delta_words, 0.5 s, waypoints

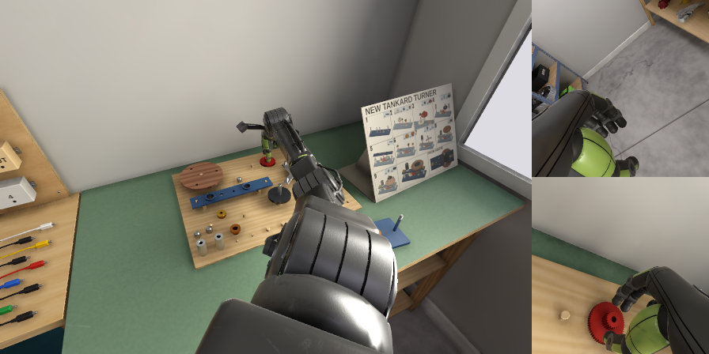R 6 551 782, 0 100 0, -9 0 100, 33, tips 15 23 125, 24 71 125, 7 70 125, -10 40 66, -21 39 60. L -373 310 -516, -1 100 0, 91 1 42, 41, tips 15 -19 124, 21 -75 125, 4 -75 125, -13 -75 121, -28 -76 109. Base. Head -70 40. Camera 594, 0 64 77, 100 0 0

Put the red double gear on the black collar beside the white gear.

R down 10 tipaway 0 close 13t501506499i500497500m500497499r500500499l500500499 L right 0 tipaway 0 close 1t500500500i500500500r500500500l500500500 B500500500
